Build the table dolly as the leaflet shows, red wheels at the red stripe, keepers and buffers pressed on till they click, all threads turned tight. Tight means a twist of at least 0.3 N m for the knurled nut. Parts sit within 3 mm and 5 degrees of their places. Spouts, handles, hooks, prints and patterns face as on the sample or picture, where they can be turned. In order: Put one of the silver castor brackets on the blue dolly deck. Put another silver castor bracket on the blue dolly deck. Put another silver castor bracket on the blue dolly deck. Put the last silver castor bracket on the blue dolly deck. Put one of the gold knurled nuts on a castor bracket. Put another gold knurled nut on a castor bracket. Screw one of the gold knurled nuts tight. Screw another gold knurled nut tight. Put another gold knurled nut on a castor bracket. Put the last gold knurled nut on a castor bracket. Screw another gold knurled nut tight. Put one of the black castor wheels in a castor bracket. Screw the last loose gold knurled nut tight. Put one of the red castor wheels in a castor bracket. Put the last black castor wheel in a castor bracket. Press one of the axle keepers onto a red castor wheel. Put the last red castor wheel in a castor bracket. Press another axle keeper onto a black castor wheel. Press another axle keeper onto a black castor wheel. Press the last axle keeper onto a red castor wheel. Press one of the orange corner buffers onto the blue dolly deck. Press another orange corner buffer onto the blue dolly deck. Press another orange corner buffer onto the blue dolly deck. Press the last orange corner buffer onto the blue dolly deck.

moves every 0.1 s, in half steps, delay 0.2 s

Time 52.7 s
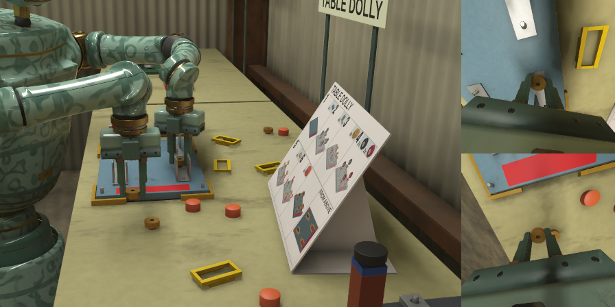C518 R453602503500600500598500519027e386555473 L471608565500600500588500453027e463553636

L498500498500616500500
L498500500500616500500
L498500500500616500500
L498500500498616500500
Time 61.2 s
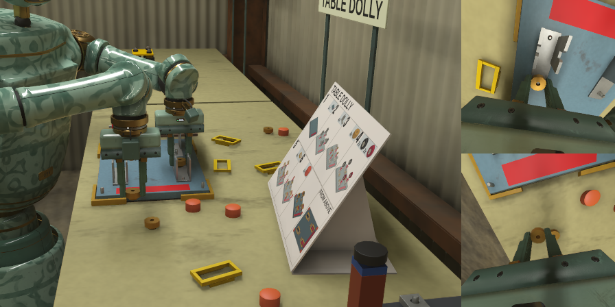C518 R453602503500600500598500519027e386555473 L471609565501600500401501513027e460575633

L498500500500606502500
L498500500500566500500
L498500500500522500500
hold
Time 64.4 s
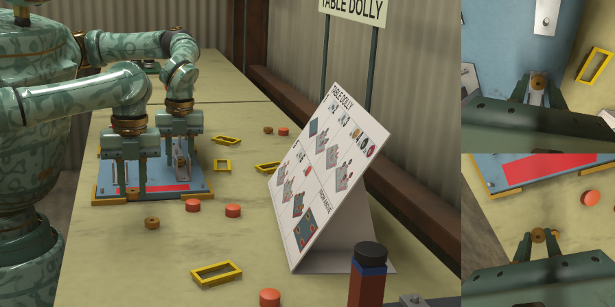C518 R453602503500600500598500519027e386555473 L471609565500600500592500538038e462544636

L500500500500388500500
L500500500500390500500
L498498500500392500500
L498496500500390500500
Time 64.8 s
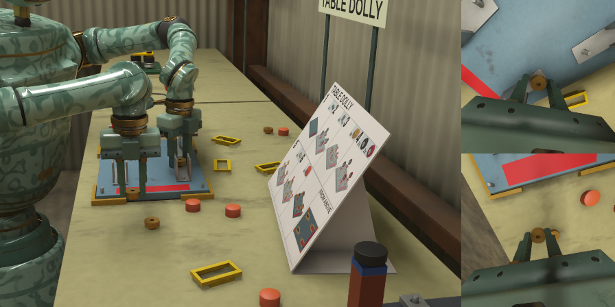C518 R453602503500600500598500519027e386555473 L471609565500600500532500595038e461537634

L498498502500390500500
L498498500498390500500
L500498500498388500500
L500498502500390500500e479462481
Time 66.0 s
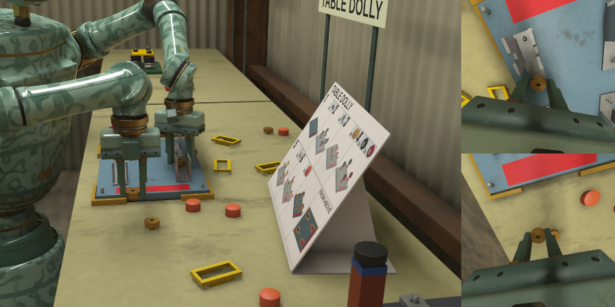C518 R453602503500600500598500519027e386555473 L471609565500600499405500533038e453522627

L500498502500514500462
L500498502500536500500
L500498500500570500500
L500498500500600500500
L500498500500612500500e519532519
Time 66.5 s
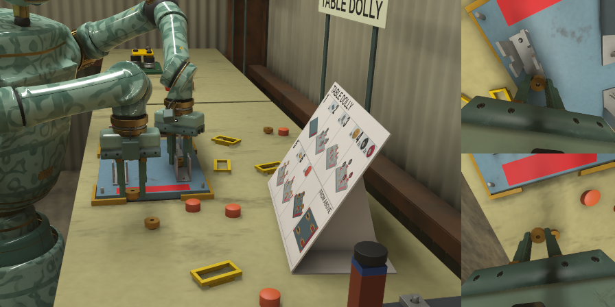C518 R453602503500600500598500519027e386555473 L470609565500600500419500559029e455525629

L500498500500614500500
L500498500500614500500
L500498500500616500500
L500498500500616500500
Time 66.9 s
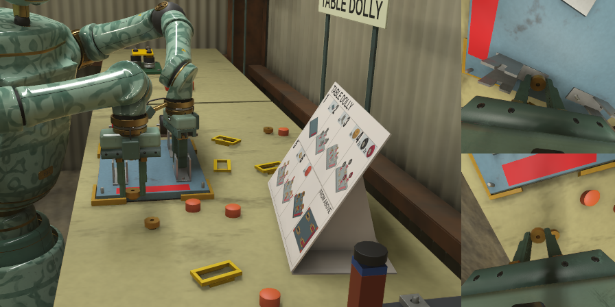C518 R453602503500600500598500519027e386555473 L470609565500600500492500600029e459533633

L500498500500614500500
L500498498500614500500
L500498498500616500500e507530505
L500498498500614500500
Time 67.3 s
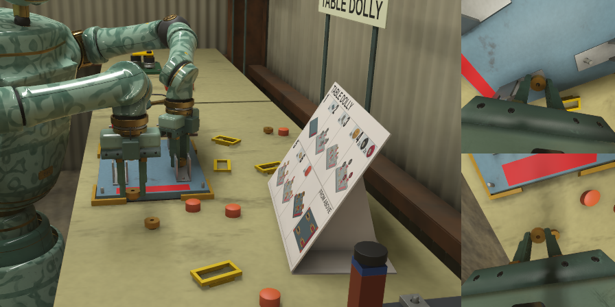C518 R453602503500600500598500519027e386555473 L471609565500600500564500577029e462542635

L500498498500614500500
L500498498498614500500
L498498498498616500500
L498498498498616500500
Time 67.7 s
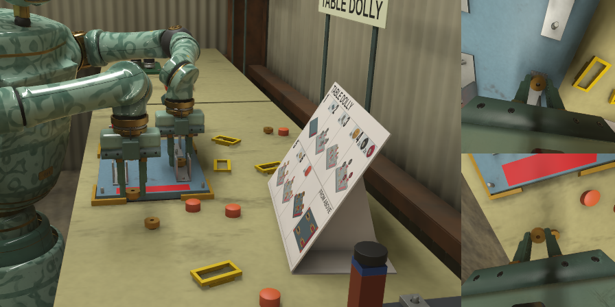C518 R453602503500600500598500519027e386555473 L471609565500600500600500500029e463549636

L498498498498614500500
L498498498498614500500
L498498498498614500500
L496498499500614500500
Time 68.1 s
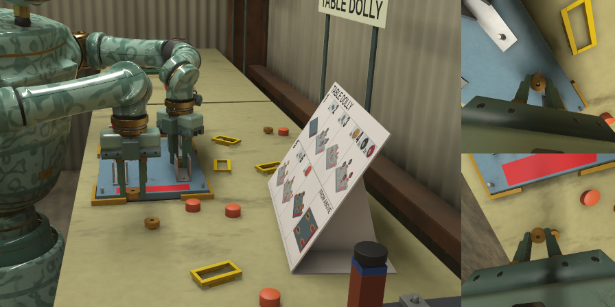C518 R453602503500600500598500519027e386555473 L471609565500600500555500416029e463557636

L496498499500614500500
L496498499500616500500
L496498499500616500500
L496498501500616500500
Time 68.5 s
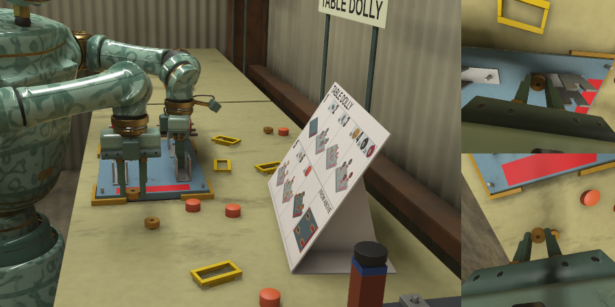C518 R453602503500600500598500519027e386555473 L471609565500600501471501404029e463564635

L496498501500608500500
L498498500500566500500
L498498500500522500500
hold
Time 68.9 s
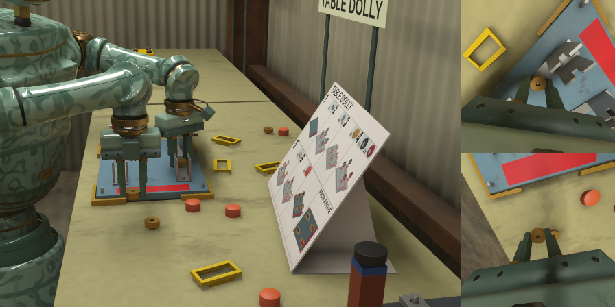C518 R453602503500600500598500519027e386555473 L471609565501600500416501445029e461570634

hold
L498498500500536500500
L498498500500576500500
L498498500500600500500
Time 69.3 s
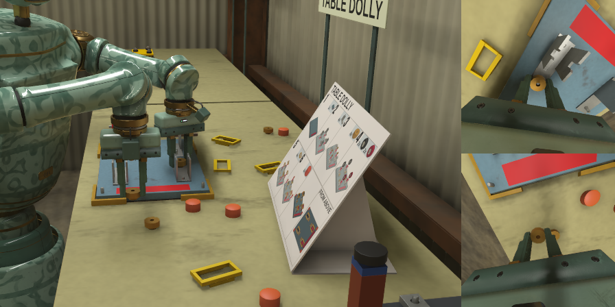C518 R453602503500600500598500519027e386555473 L471609565501600500412501452029e461571634

L498498500500610500500e486536488
L498498500500614500500
L498498500500606500500
L498498500500566500500
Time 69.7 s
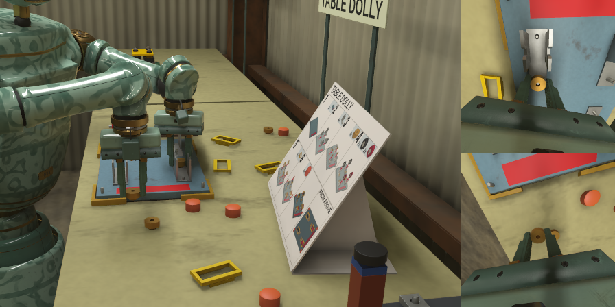C518 R453602503500600500598500519027e386555473 L471609565501600500408500538029e458578632

hold
hold
L498498500500500500500
L498498500500500500510
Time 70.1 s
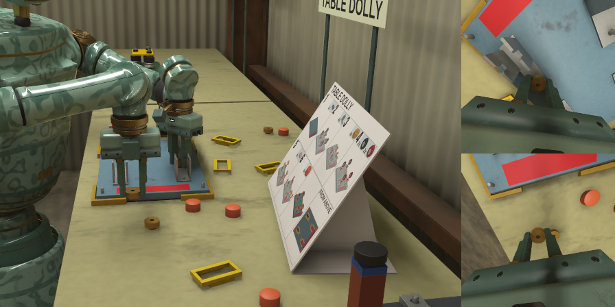C518 R453602503500600500598500519027e386555473 L471609565501600500422500563029e457580631

hold
hold
hold
L500500500500492500500
L500498500500454500500
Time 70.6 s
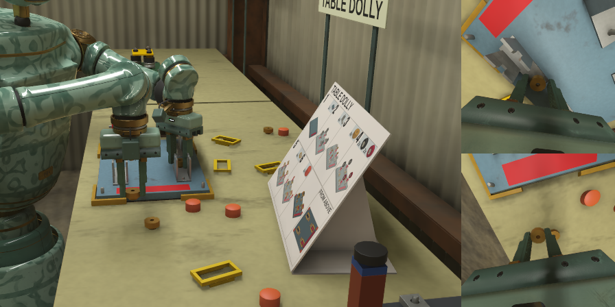C518 R453602503500600500598500519027e386555473 L471609565500600500423500563039e457580631

L498498502500416500500e511480508
L498498502500398500500
L500498500500394500500
L500498500500394500500
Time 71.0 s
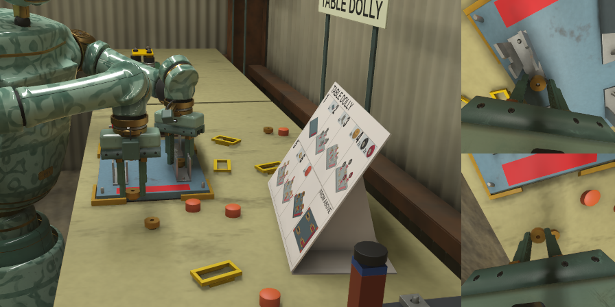C518 R453602503500600500598500519027e386555473 L471609565500600500403500524039e459576632

L498498500500394500500
L500498502500394500500e507474509
L500498502500394500500
L498498500498396500500
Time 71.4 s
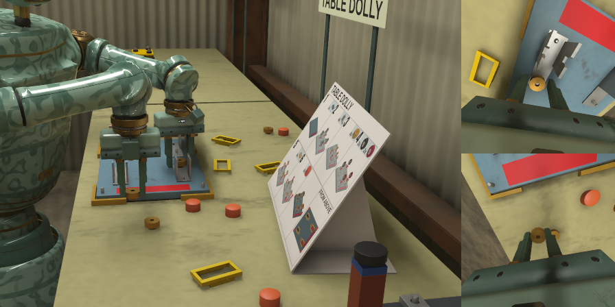C518 R453602503500600500598500519027e386555473 L471609565500600501422501437039e462568634

L498498500500394500500
L498498500500394500500
L500498500500394500500
L500498500500394500500
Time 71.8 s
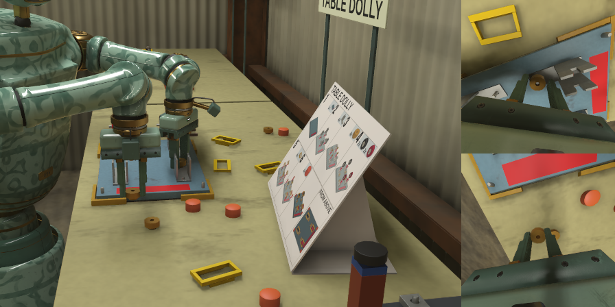C518 R453602503500600500598500519027e386555473 L471609565500600501482501402039e463561636

L498498500500396500500
L498498500500394500500
L498498500500394500500
L498498500500394500500
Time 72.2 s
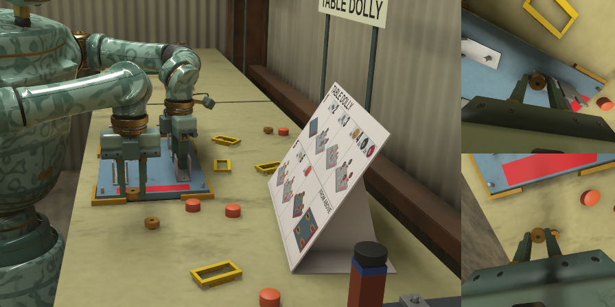C518 R453602503500600500598500519027e386555473 L471609565500600500559500419039e463554636

L500498500500404500500
L500498502500440500500
L498498502500480500500
L498498500498496500500
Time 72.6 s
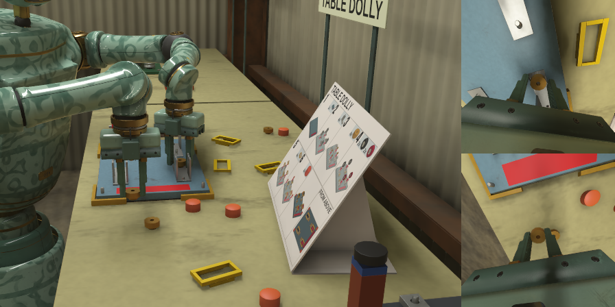C518 R453602503500600500598500519027e386555473 L471609565500600500598500483039e463548636

hold
hold
L500498502500514500461
L500498502500532500500
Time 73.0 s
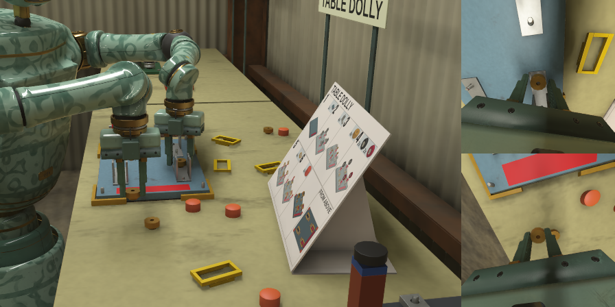C518 R453602503500600500598500519027e386555473 L471609565500600499599500485039e463548636

L498498500500558500500
L498498500500578500500
L500498500500554500500
L500498500500518500500
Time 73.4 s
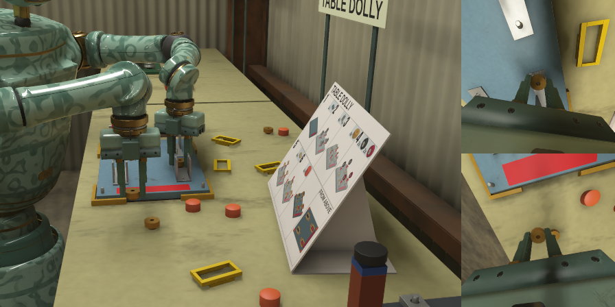C518 R453602503500600500598500519027e386555473 L471609565500600500584500446028e463552636

hold
L500498500500500500500
hold
hold
L500498500500542500500
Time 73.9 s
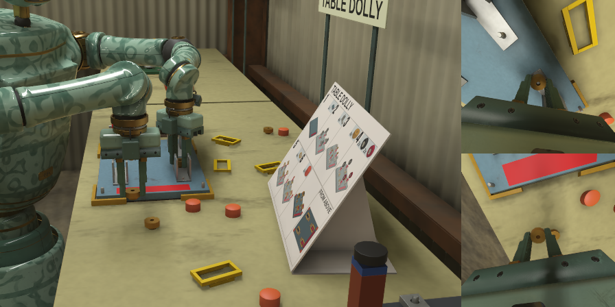C518 R453602503500600500598500519027e386555473 L471609565500600500579500439028e463553636

L500498500500584500500
L500498500500604500500
L500498500500612498500
L500498498500614498500
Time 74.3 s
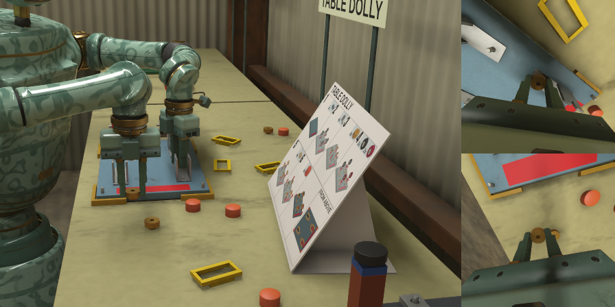C518 R453602503500600500598500519027e386555473 L471609565500600500528500404028e463557636

L500498498500616500500
L500498498500616500500
L500498498500608500500
L500498498500566500500
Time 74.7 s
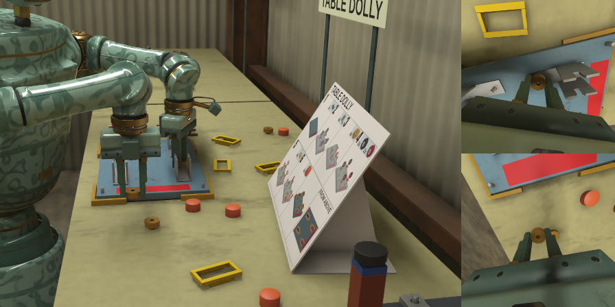C518 R453602503500600500598500519027e386555473 L471609565500600501453500412028e462565635

L500498498498522500500
hold
hold
L500498498500526500500
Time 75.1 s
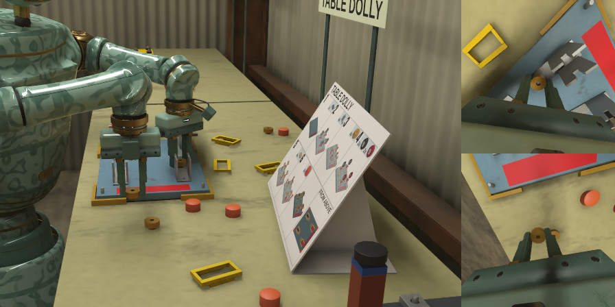C518 R453602503500600500598500519027e386555473 L471609565500600501429500430028e462567635

L500498498498556500500e493524495
L500498498498584500500
L497498496498606500500
L497498496498614500500
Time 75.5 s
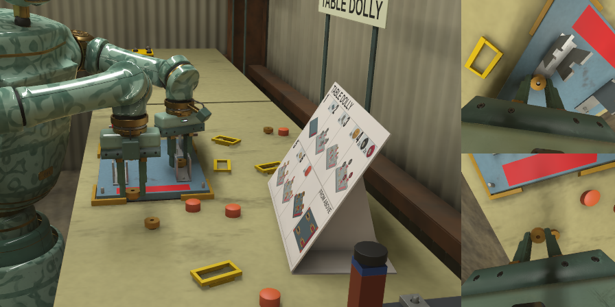C518 R453602503500600500598500519027e386555473 L471609565500600501407500462028e461571634

L497498496498616500500
L497498496498616500500e483538484
L497498496498608500500
L497498496498566500500
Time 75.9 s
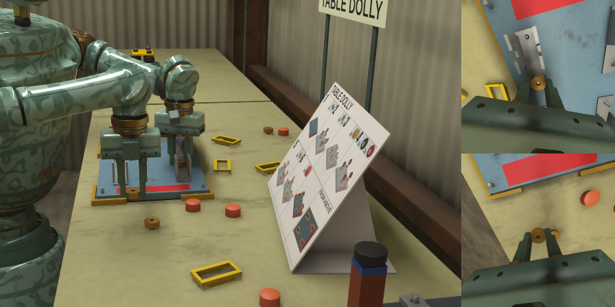C518 R453602503500600500598500519027e386555473 L471610565501600501417500556028e458578632

L495498497498522500500
hold
hold
L496498499498500500510
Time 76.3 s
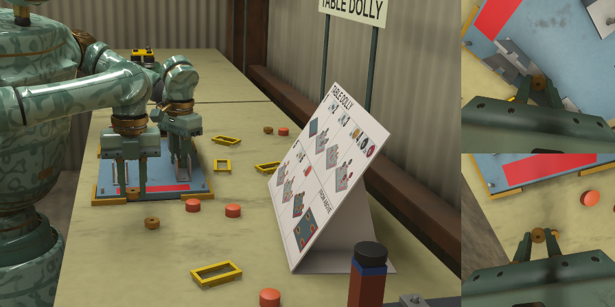C518 R453602503500600500598500519027e386555473 L471610565501600501430500571028e457580630

hold
hold
hold
L498498500500474500500
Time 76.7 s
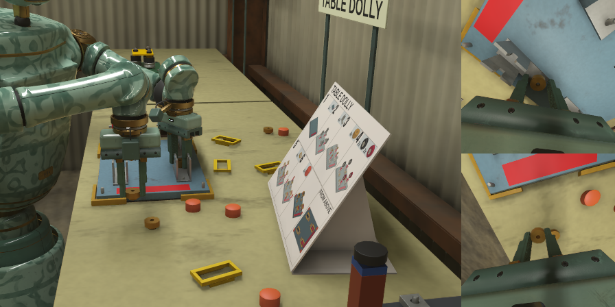C518 R453602503500600500598500519027e386555473 L471609565501600500430500571038e457581630

L498498500500432500500
L500498500500404500500e512476510
L500498500500394500500
L500498500500394500500
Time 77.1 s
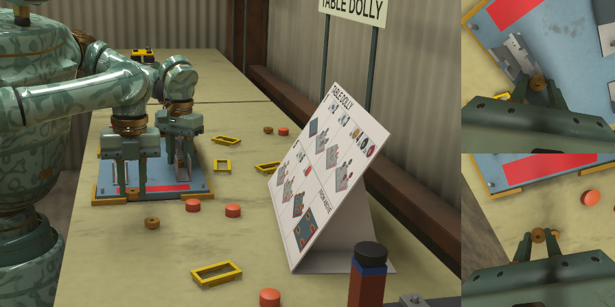C518 R453602503500600500598500519027e386555473 L471609565501600500406500535038e459577632

L498498502500394500500
L498498502498394500500
L500498500498394500500e507476509
L500498500500394500500
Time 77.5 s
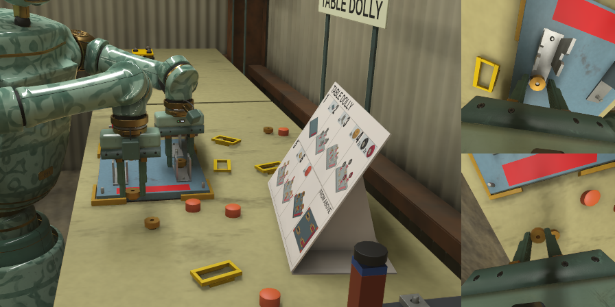C518 R453602503500600500598500519027e386555473 L471609565501600500416501446038e461570634

L498498500500394500500
L498498500500394500500
L498498500500396500500
L500498502500396500500
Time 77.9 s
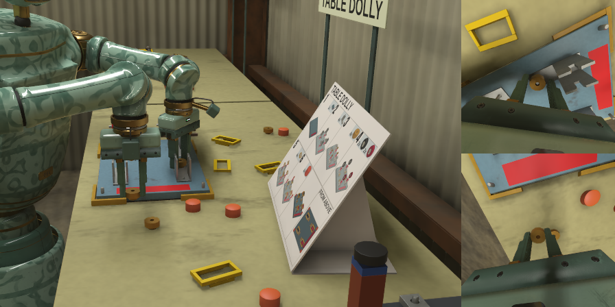C518 R453602503500600500598500519027e386555473 L471609565500600500482501402038e463563635

L500498502500394500500
L498498500500394500500
L498498500500396500500
L498498500498394500500
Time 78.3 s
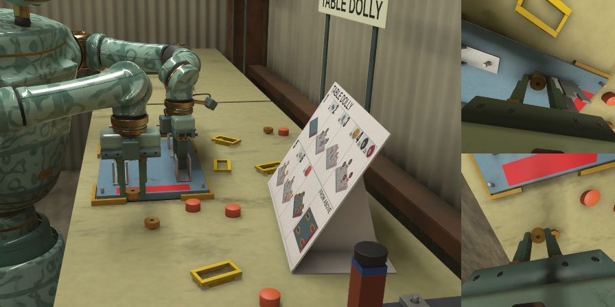C518 R453602503500600500598500519027e386555473 L471609565500600500559500419038e463556636

L498498500498394500500
L500498500500418502500
L500498500500462502500
L498498500500492500500
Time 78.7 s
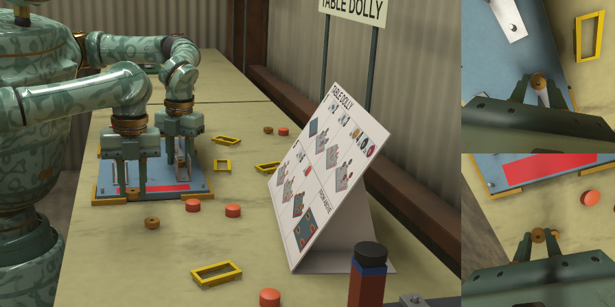C518 R453602503500600500598500519027e386555473 L471609565500600500596500473038e463549636

hold
hold
L498498502500516500462
L498498502502528500500
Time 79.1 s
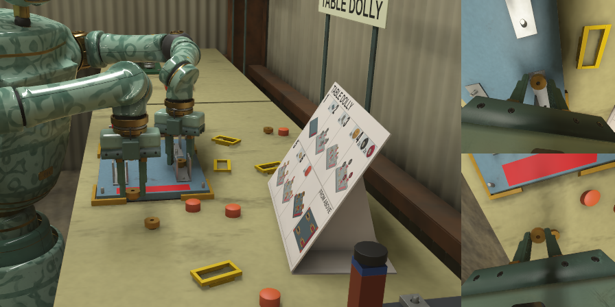C518 R453602503500600500598500519027e386555473 L471609565500600500597500474038e463549636

L498498502502520500500
L498498502500508500500
hold
hold
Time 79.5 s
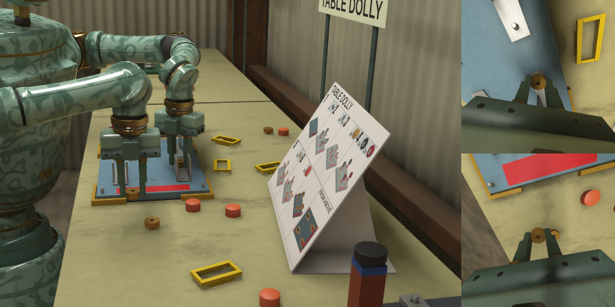C518 R453602503500600500598500519027e386555473 L471609565500600500592500460028e463550636

L498498502500542500500
L498498502500584500500
L498498502500604500500
L498498502500612500500
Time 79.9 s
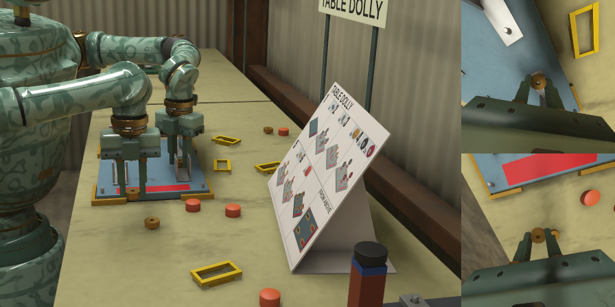C518 R453602503500600500598500519027e386555473 L471609565500600500575500434028e463553636

L498498502500616500500
L498498500500616500500
L498498500500616500500
L500498500500608500500
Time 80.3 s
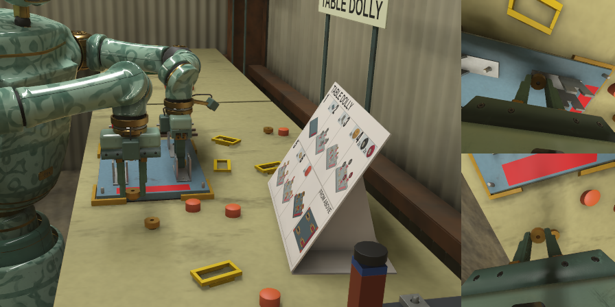C518 R453602503500600500598500519027e386555473 L471609565500600500487500401028e463561636

L500498500500568500500
L500498500500526500500
hold
hold
